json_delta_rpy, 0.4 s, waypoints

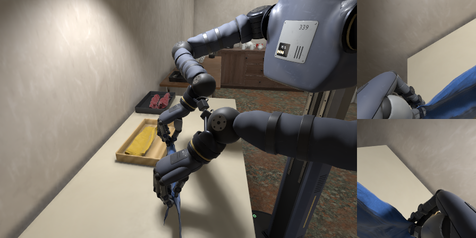R 507 -59 1025, 4 -1 -100, 96 -26 4, 0, tips 16 40 124, 24 51 126, 4 52 125, -13 47 122, -28 49 110. L 571 163 1024, 4 -2 -100, -96 28 -5, 0, tips 17 -37 125, 22 -50 125, 5 -50 126, -13 -47 122, -28 -49 109. Base. Camera 675 527 1409, -29 -85 -44, -94 33 -1

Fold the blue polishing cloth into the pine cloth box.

{"right": {"position": {"x": 2.8, "y": -39.3, "z": 15.9}, "rotation": {"roll": 0.0, "pitch": -0.6, "yaw": 5.6}, "thumb": {"thumb_x": 2.3, "thumb_y": 26.7, "thumb_z": -12.9}, "index": {"index_x": -4.3, "index_y": -16.1, "index_z": -7.5}, "middle": {"middle_x": 0.5, "middle_y": -8.6, "middle_z": -4.6}, "ring": {"ring_x": 0.0, "ring_y": 0.6, "ring_z": -0.1}, "little": {"little_x": 0.1, "little_y": 0.3, "little_z": 0.0}}, "left": {"position": {"x": -19.9, "y": -33.3, "z": 15.9}, "rotation": {"roll": 0.3, "pitch": -0.5, "yaw": 5.5}, "thumb": {"thumb_x": 1.5, "thumb_y": -29.2, "thumb_z": -13.2}, "index": {"index_x": -2.9, "index_y": 17.7, "index_z": -8.0}, "middle": {"middle_x": -0.3, "middle_y": 8.0, "middle_z": -4.5}, "ring": {"ring_x": 0.0, "ring_y": -0.3, "ring_z": -0.1}, "little": {"little_x": 0.2, "little_y": -0.2, "little_z": 0.0}}}
